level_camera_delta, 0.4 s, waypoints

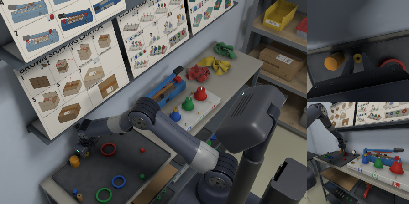R -322 1247 887, -19 97 13, 57 0 82, 26. Base. Camera 2114, 0 71 70, 100 0 0

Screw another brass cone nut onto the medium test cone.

R637448537500450500491 B500500500
